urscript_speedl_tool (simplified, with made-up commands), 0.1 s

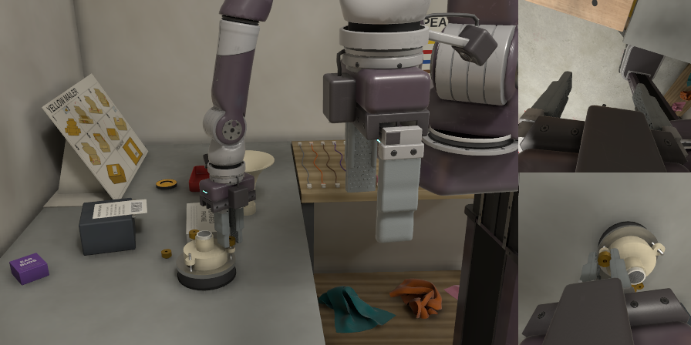R -70 497 953, -1 100 -1, -80 -1 -60, 20. L 99 204 455, 1 100 0, -9 0 100, 94. Base. Camera 1399, -1 36 93, 100 3 0

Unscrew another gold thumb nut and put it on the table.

right: speedl(in_tool([0.003, -0.006, -0.016, 0.04, -0.01, -2.27]), a=5)
right: rq_move(218)
left: speedl(in_tool([0.000, 0.000, 0.000, 0.00, 0.00, 0.00]), a=5)
left: rq_move(0)
set_base([0.000, 0.000, 0.00])
